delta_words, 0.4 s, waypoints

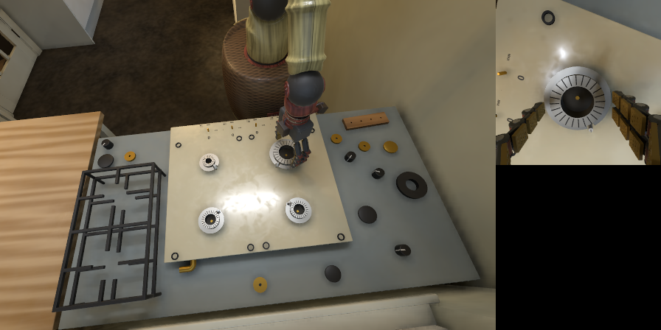R 110 651 361, 0 100 0, 47 0 -88, 103. Base. Camera 747, -3 91 42, 100 4 0

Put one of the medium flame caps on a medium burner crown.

R right 50 up 30 near 40 ccw 15 close 29 B500500500
